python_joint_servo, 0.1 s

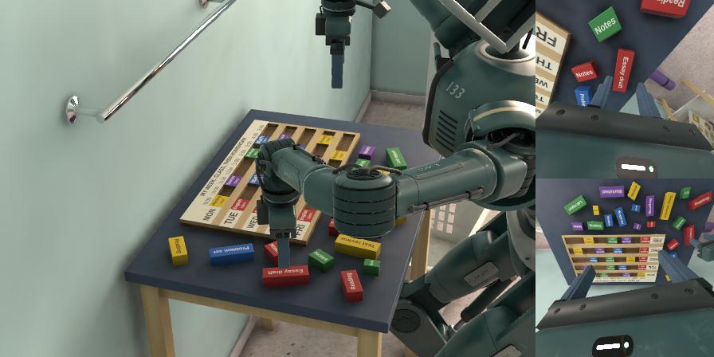R joints 131 36 -94 111 -52 97 -103, 335 -110 317, 0 0 -100, 0 100 0, 110. L joints 103 45 -112 111 95 -75 72, 424 181 72, -1 0 -100, -14 99 0, 42. Torso joints 274. Base. Camera 289 1384 983, 11 -84 -52, -99 -11 -3
right.servo_j([2.278, 0.627, -1.637, 1.943, -0.909, 1.686, -1.805])
right.gripper.move(0.110)
left.servo_j([1.802, 0.778, -1.951, 1.934, 1.658, -1.315, 1.253])
left.gripper.move(0.042)
torso.move(0.274)
base.move(0.000, 0.000, 0.000)

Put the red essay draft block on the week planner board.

left.servo_j([1.780, 0.764, -1.959, 1.940, 1.626, -1.291, 1.302])
